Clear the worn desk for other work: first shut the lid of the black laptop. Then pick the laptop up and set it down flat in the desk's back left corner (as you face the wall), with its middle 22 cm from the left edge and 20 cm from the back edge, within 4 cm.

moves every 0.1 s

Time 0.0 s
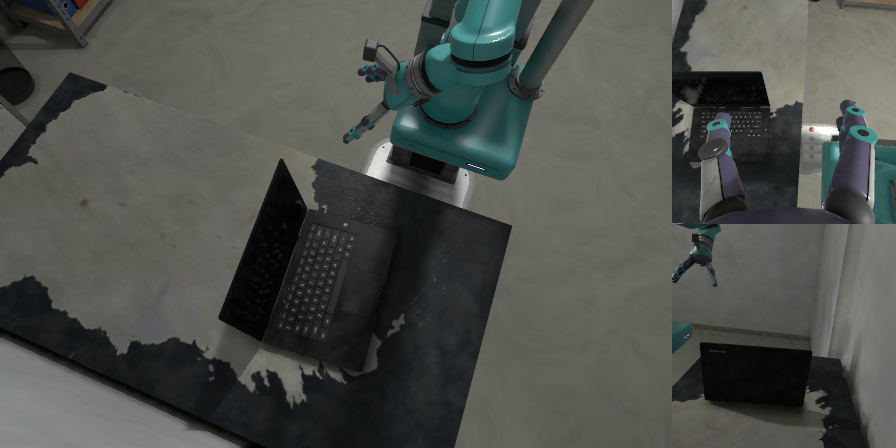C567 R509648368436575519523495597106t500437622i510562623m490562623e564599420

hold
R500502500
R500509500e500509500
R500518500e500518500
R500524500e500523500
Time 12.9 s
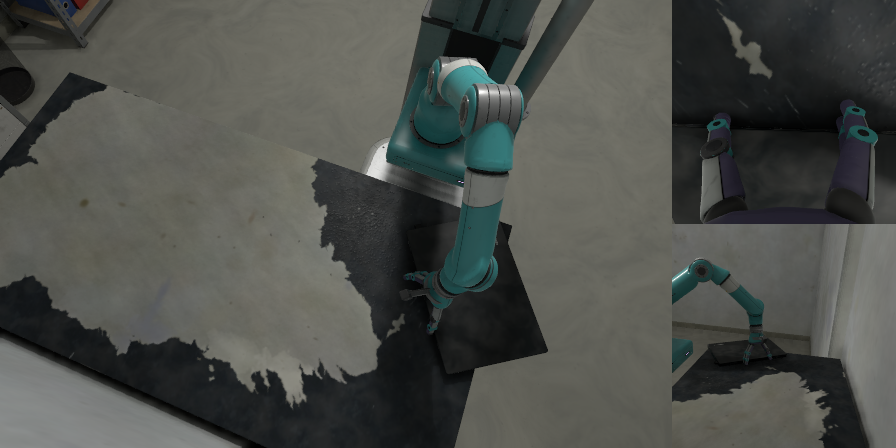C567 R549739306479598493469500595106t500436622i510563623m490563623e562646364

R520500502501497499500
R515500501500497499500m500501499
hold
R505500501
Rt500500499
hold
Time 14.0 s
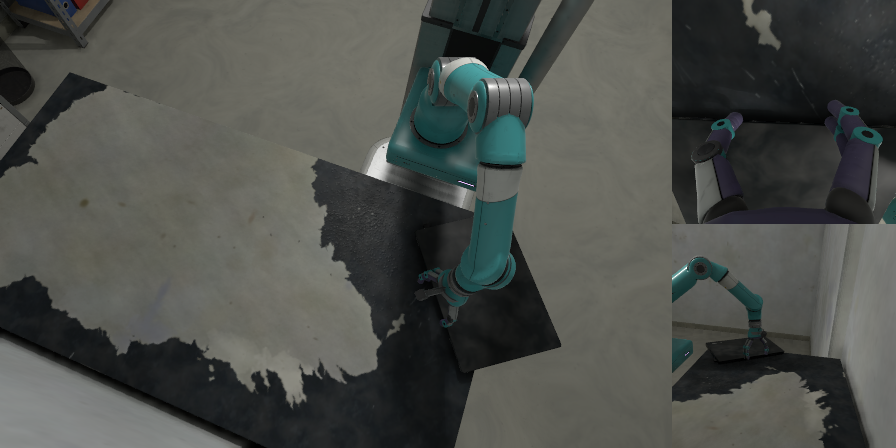C567 R555736307480598493465499594087t500449622i510550623m490550623e565644365

R509478502504492506500t500506500i500489500m500488500
R516479504507488509500t500505500i500488500m500488500
R524483506509484512500t500505500m500495500
R531488508510482514500t500506500i500495500m500495500
R534491509511481514500t500508500i500497500
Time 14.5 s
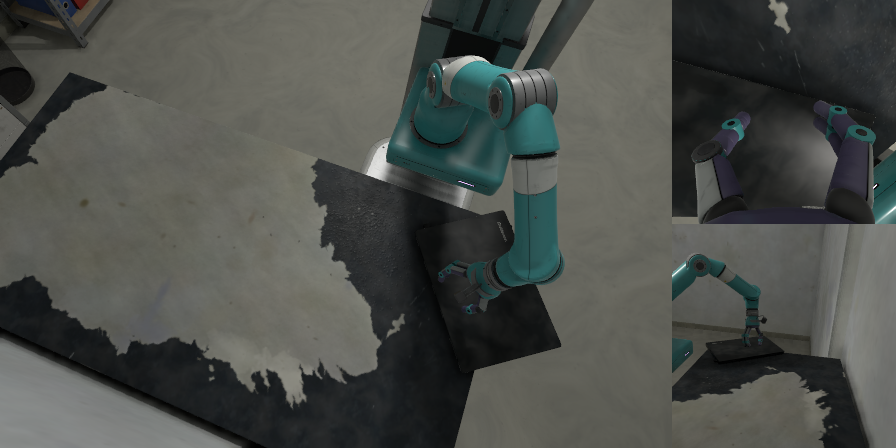C567 R566726310462592499444478580064t500458622i510536623m490537623e573643368

R535492509511481514500t500501500i500496500m500496500
R535493509511481514500t500512500i500487499m500487499
R535494509511481515500t500502500i500499500m500499500
R535496509511481515500t500499500m500501500
R535498510511481514500t500498499i500506500m500505500
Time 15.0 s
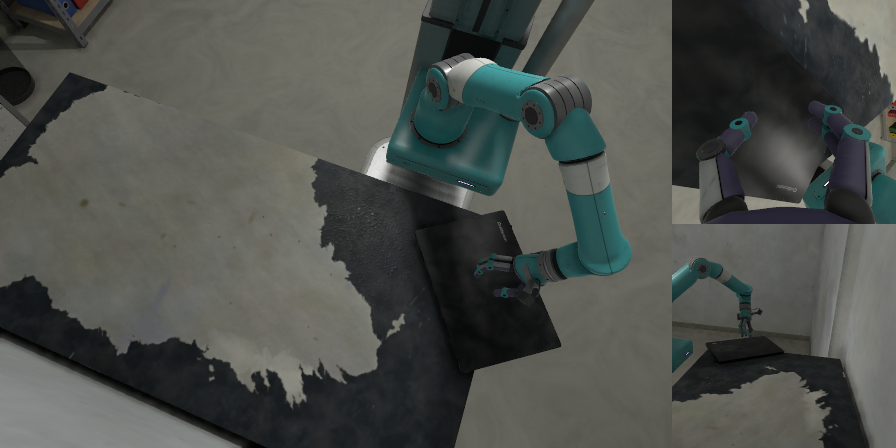C567 R583722315440580498431449552055t500463623i510532623m490533623e589647368

R535500510511481514500
R534501509510481514500
R534503510510481515500t500501500
R534505510511480515500
R534506510511480514500
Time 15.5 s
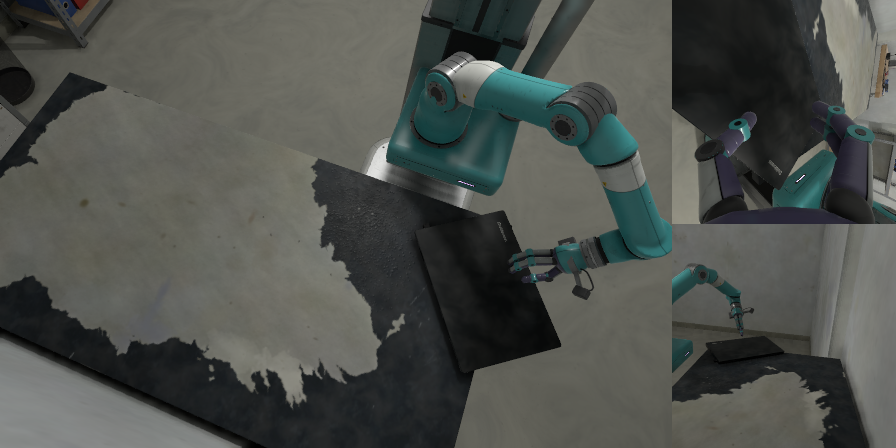C567 R600723320423563487436425516056t500464622i510535623m490534623e604656371

R533507510511481514500
R532509510510482515500
R530513509509484516500
R524519507505487518500
R518524505502491519500
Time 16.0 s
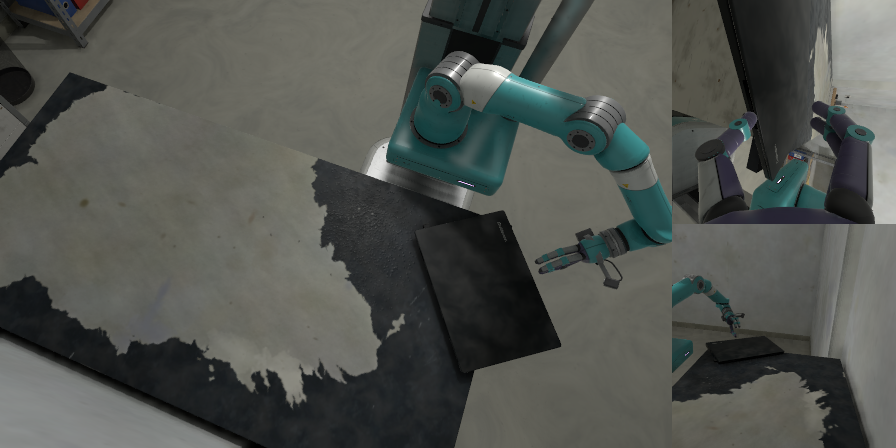C567 R614728324415544473456411491056t500464622i510535623m490534623e618670376

R512527503499495519500
R507526502496497518500
R503521501496499514500
R502515501497500509500
R500508501498500504500
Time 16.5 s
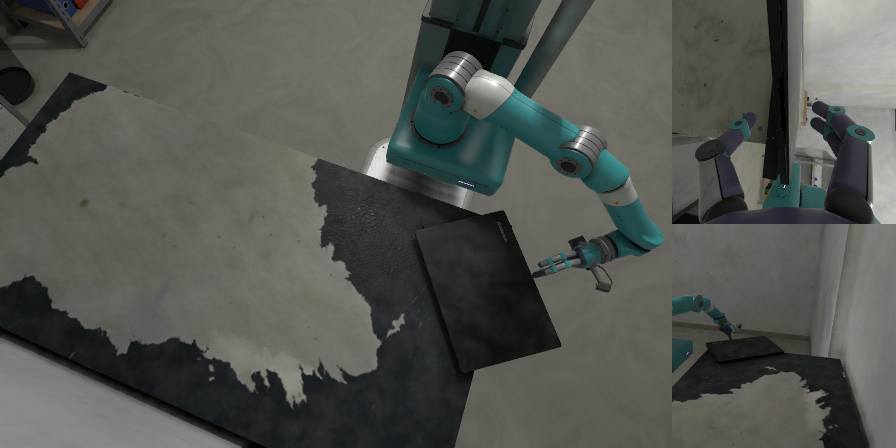C567 R618739326407518468483402494056t500464622i510535623m490534623e624695377

hold
hold
hold
R496500498500500501500t500505500i500495500m500495500
R491500497500501501500
R483501496500502501500t500505500i500495500m500495500
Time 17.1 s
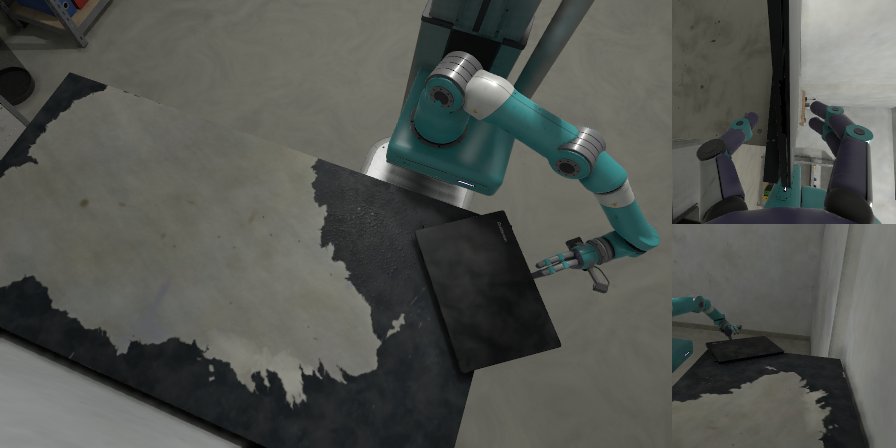C567 R617740325407517467484401495052t500466622i510533623m490533623e624695376

R477502495499503502500t500505500i500495500m500495500
R474502493499503502500t500505500i500495500m500495500
R474501493500503502500t500505500i500495500m500495500
R477500494500503502500t500505500i500495500m500495500
R481500495t500505500i500495500m500495500
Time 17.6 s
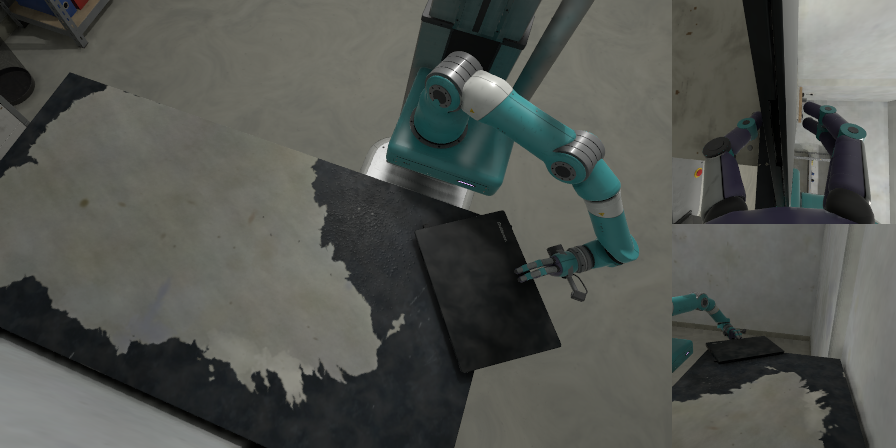C567 R604740322405513472487401496037t500474622i510525623m490525623e620691371

R486500496499501501500t500505500i500495500m500495500
R491500498t500505500i500495500m500495500
Rt500505500i500495500m500495500
Rt500505500i500495500m500495500
Rt500505500i500495500m500495500
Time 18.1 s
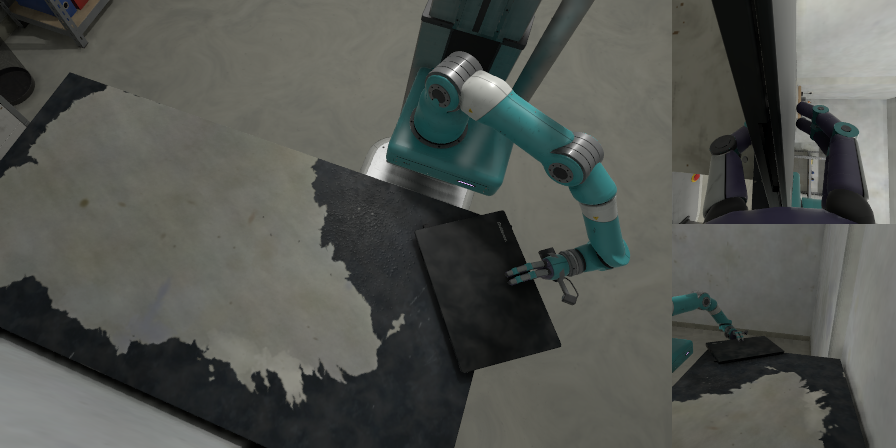C567 R600740321404512473488401497023t500481622i510518623m490518623e618690369

Rt500505500i500495500m500495500
Rt500499500i500495500m500495500
Rt500499500i500495500m500495500
Ri500495500m500495500
Ri500495500m500499500
Rt500506498i500496498m500496498
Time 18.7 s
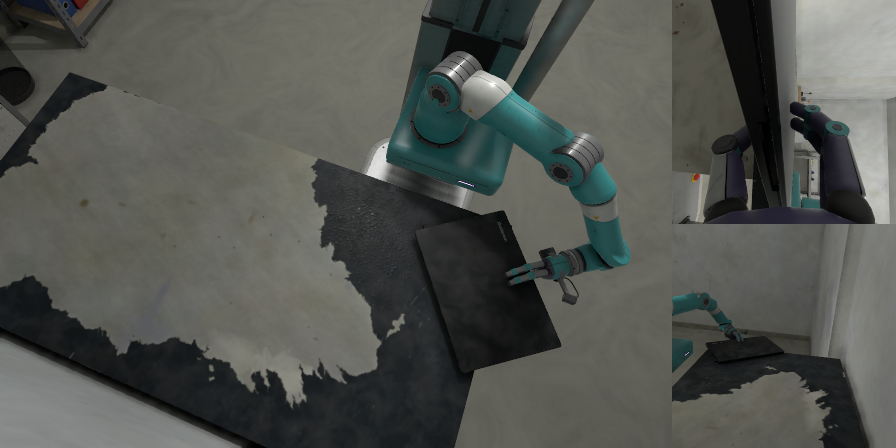C567 R600740321404512473488401497015t500483622i510512623m490512623e618690369

Rt500516494i500490495m500489495
R500498500t500523489i500484492m500483492
R500496500t500524488i500482491m500482491
R500490500
R499484500i500484493m500484493
R498478500500500500500i500485493m500485493
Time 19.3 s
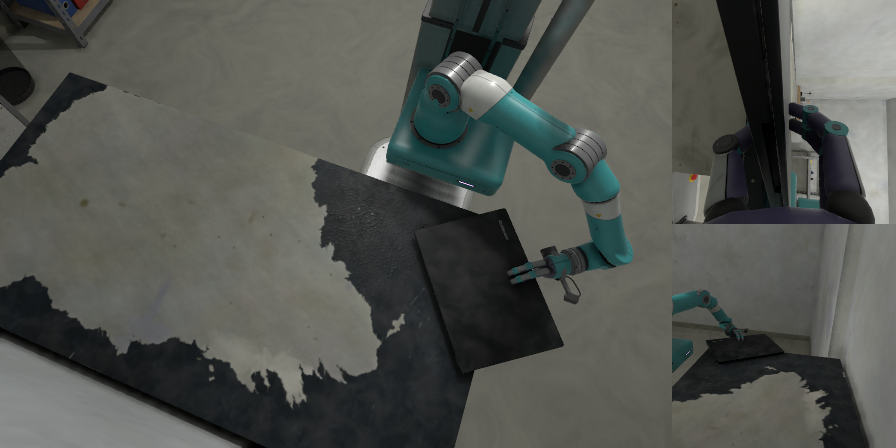C567 R599736320405512473488401497012t500483622i510509622m490509622e618687369

R496474499
R493470498
R491467498
R489468498i500483491m500483491
R487470498
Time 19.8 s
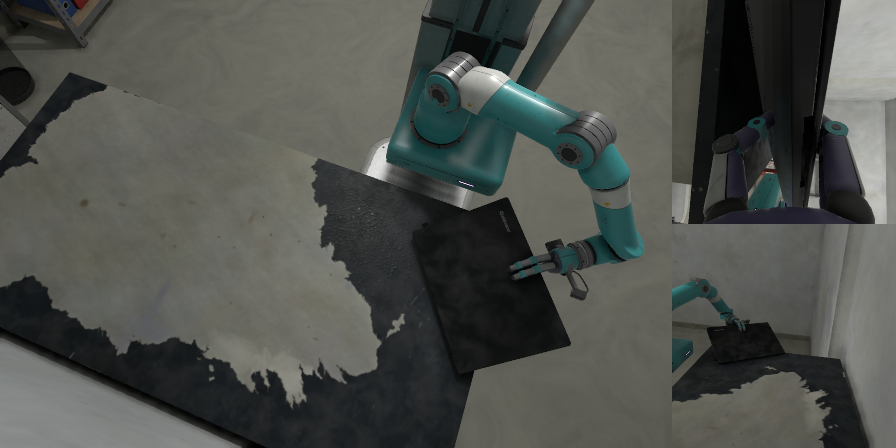C567 R596723319405513473487401496012t500485621i510511624m490511624e614673370

R487473497
R487474496t500521490i500481490m500481490
R486473494
R486472494
R488473494t500526489i500483491m500484492
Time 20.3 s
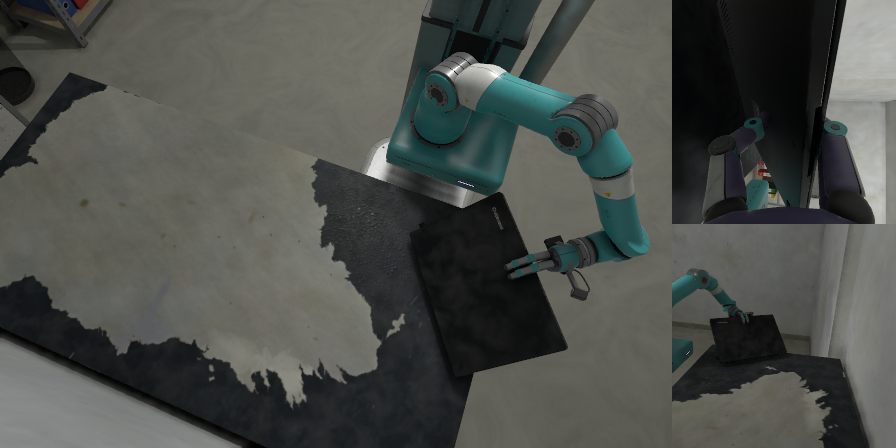C567 R588710316405515473486401496014t500481621i510510623m490510623e608662370

R489475494
R492481495
R495486498
R498492500
hold
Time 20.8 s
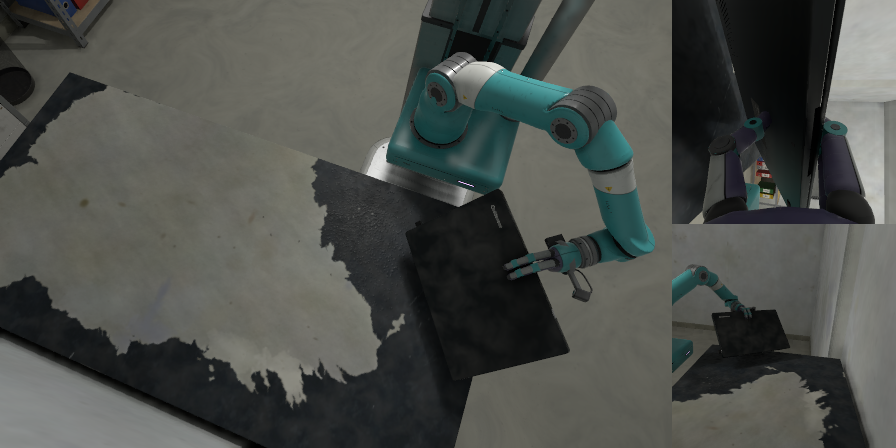C567 R585703314405514473486401496014t500481621i510510623m490510623e605657371

hold
R495498498
R490498495499498502500
R482497491499495502500
R475497488500493502500
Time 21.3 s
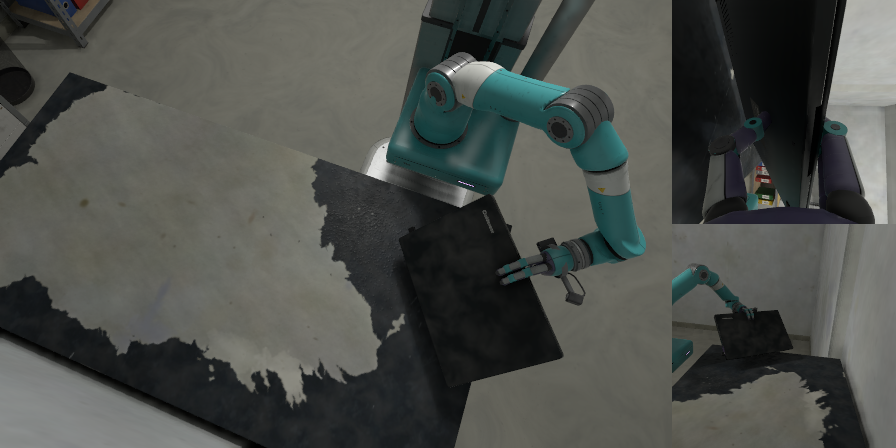C567 R580703311406515469486401496014t500481621i510510623m490510623e603656370

R467496483500492502500
R460497479499490502500
R456497476499489502500
R454497476499489502500
R454496476499488501500
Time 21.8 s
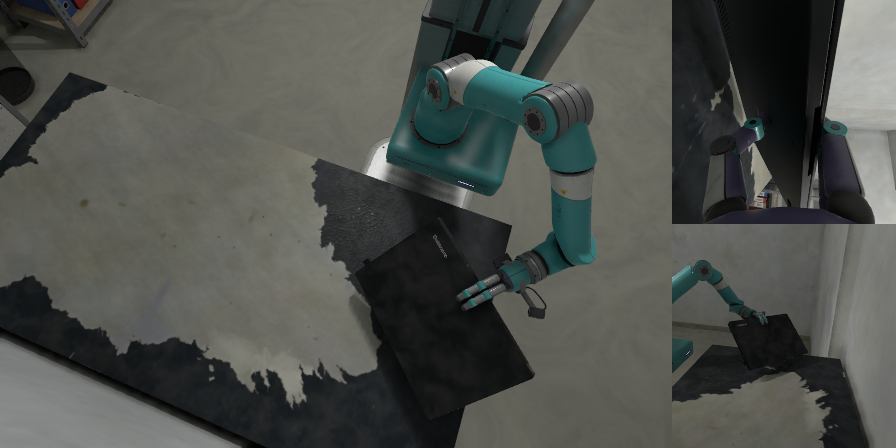C567 R562703299412515455487401493015t500481621i510510623m490510623e590649367

R454496476499488501500
R454495475499488501500
R454495475499488502500
R453495475499488502500
R454496476499489501500
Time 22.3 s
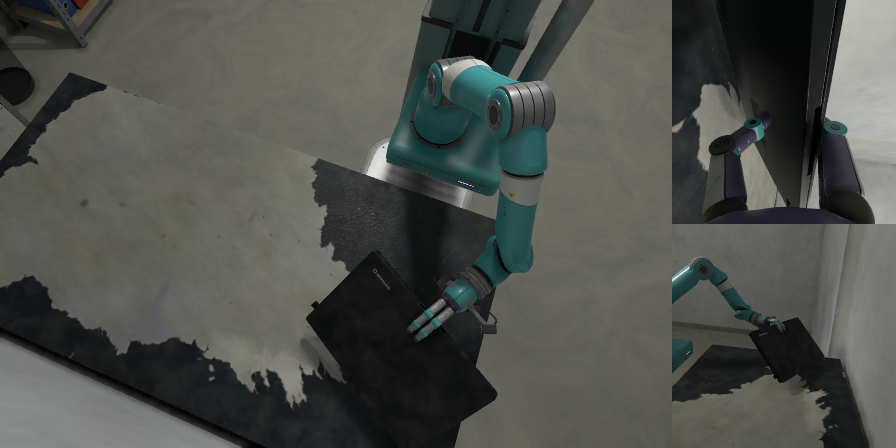C567 R539703285424517438487401489015t500481621i510510623m490510623e574646365

R457497477498489501500
R460499479498490501500
R467503484498492502500
R475506488498494502500
R486511493498496501500
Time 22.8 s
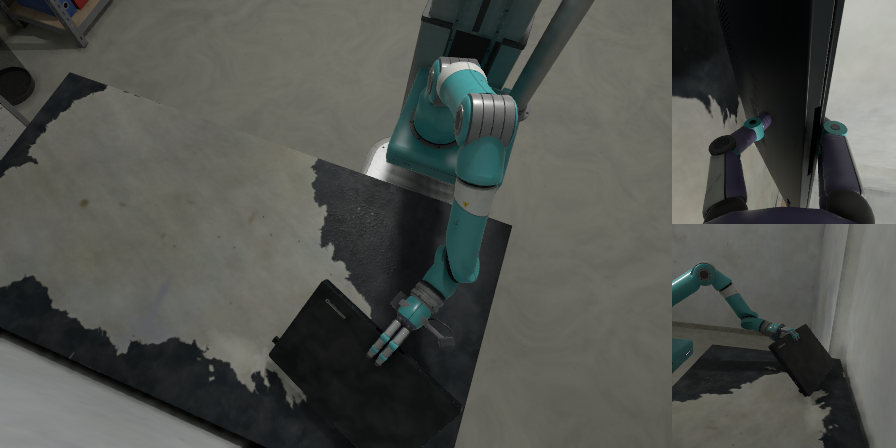C567 R520707274435518426488402486015t500481622i510510623m490510623e560649362

R493513498499497500500
R501516503500499500500
R505516507501500499500
R508519509503500497500
R509521510504500496500
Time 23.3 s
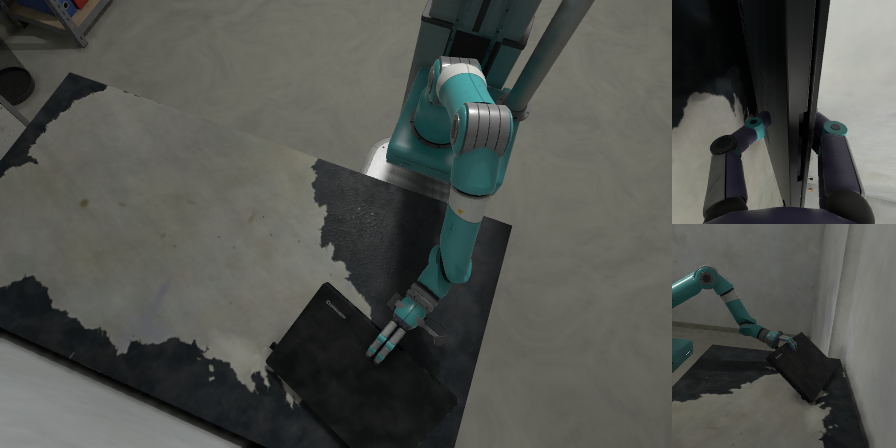C567 R521716275437523426485403482013t500481622i510509622m490509623e559652359

R509523510505500495500
R509523510506500494500i500487493m500487493
R507520508506500494500i500489495m500490495
R505515507505500495500
R504510505504500497500t500530486i500493497m500493497
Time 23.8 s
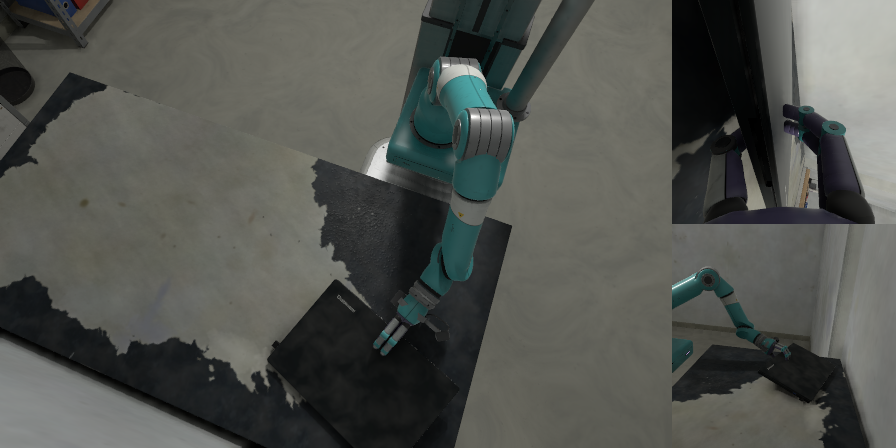C567 R524729280440536429476407473011t500478624i510504619m490504619e560654358

R503506504503500498500
hold
R501499502t500530485i500494499m500495499
hold
hold
R500499501503500497500t500524490i500496499m500496499
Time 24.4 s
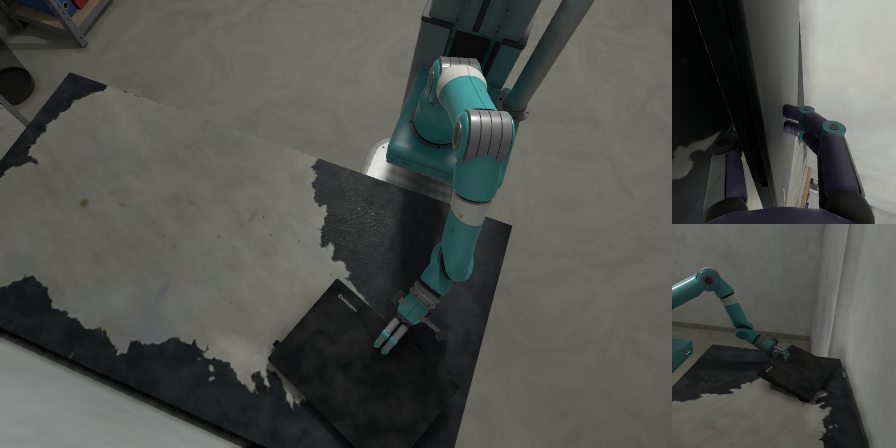C567 R525730280440538430475408471011t500479624i510504619m490504619e561654358

R499500500506501495500t500508498i500498500m500498500
R499500500510501492500t500499500i500501500m500501500
R500501501512501489500t500498500i500502500m500502500
R502503503514500487500t500498499i500503500m500503500
R504505505516500486500t500498499i500504500m500504500
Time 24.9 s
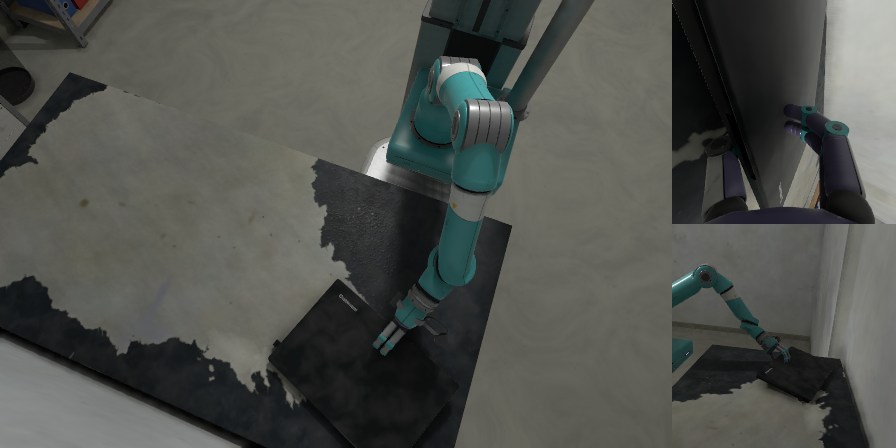C567 R525732281447559439461419455021t500472624i510507619m490507619e559651360

R506505507516500486500t500493499i500519503m500519503
R508504510514500486500t500487498i500529503m500529503
R508502509512500488500t500489498i500531501m500531501
R508501509510500490500t500492498i500516501m500516501
R507503508508500493500i500504500m500504500
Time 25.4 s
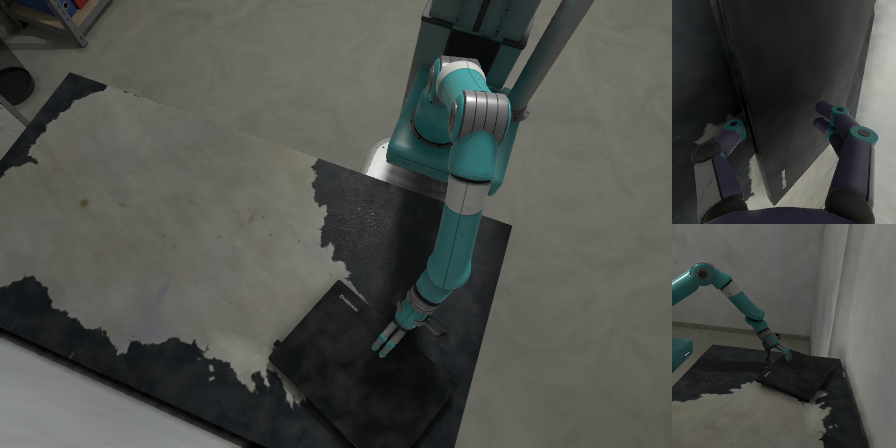C567 R529734285460579454448439441065t500459621i510538623m490538623e557649362

R504503506505500495500t500498499i500497500
R503502505504500496500i500497500m500497500
R503502504504500497500t500499500
R504502504504500497500
R505501505503500497500t500501501
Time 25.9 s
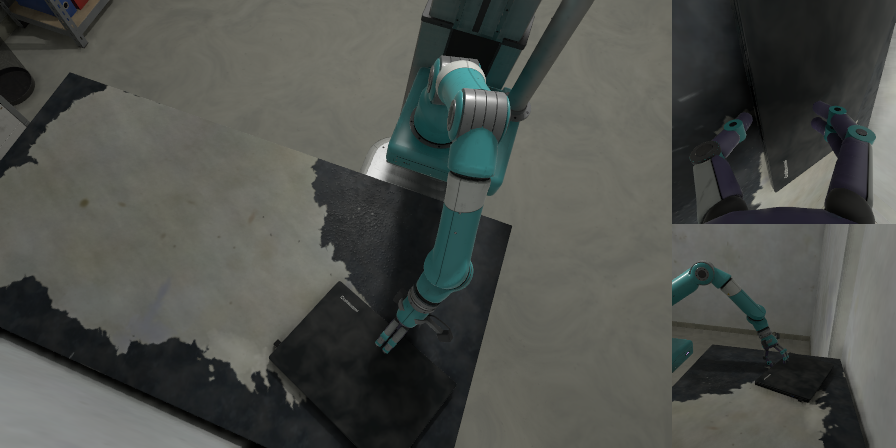C567 R531735287465584459445446436061t500460621i510535623m490535623e557648362

R506494508503500497500
R508486510504500496500t500501501
R511473513505500496500t500504500
R513463514505500496500t500505500
R514457514504500496500
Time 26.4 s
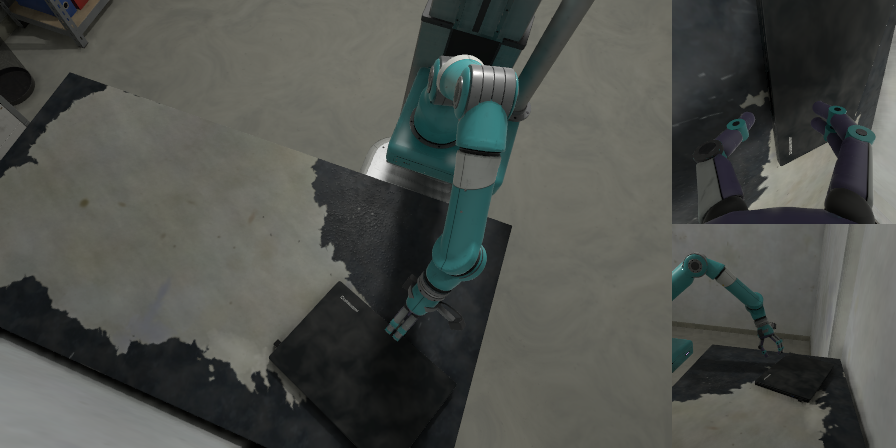C567 R536723293470589465442454433058t500463622i510535623m490535623e558641368

R513458514504500496500
R510467511504500497500
R506478507
R503489503
hold
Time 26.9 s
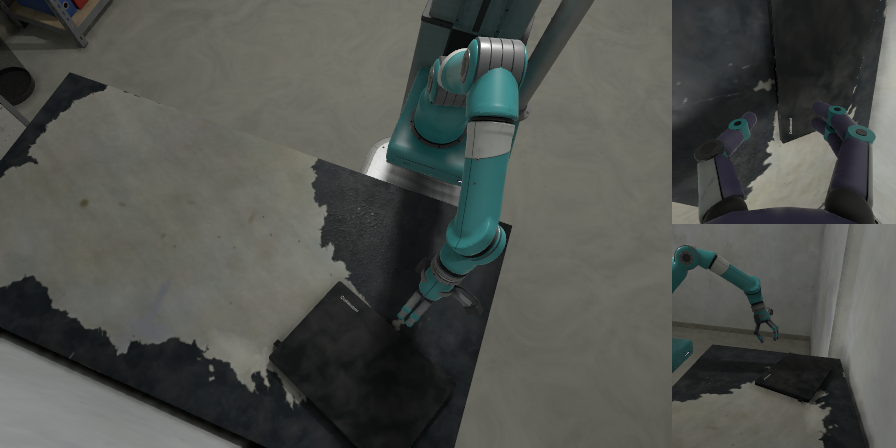C567 R540711298473591469440459431056t500464622i510535623m490535623e560635376

R500499500
hold
hold
hold
hold
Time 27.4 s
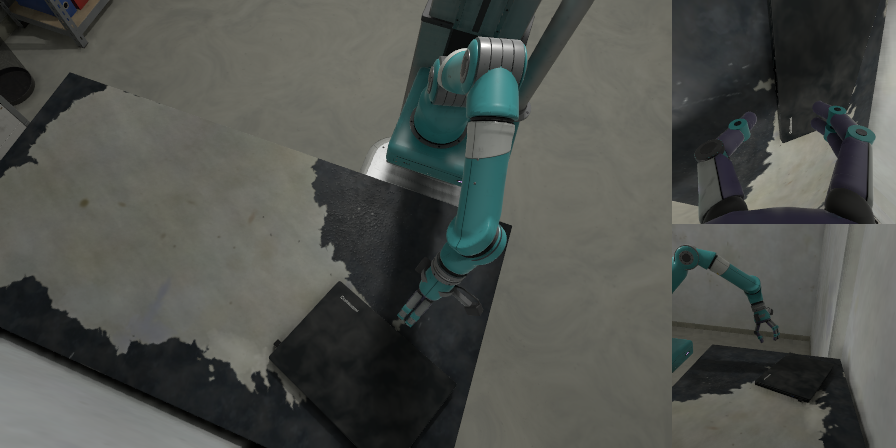C567 R540711298473591469440459431056t500464622i510535623m490535623e560635376

hold
hold
hold
hold
hold
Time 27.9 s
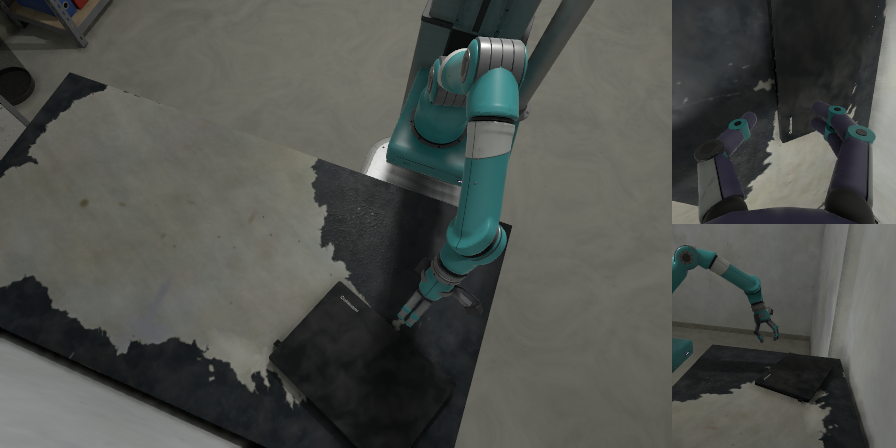C567 R540711298473591469440459431056t500464622i510535623m490535623e560635376

done
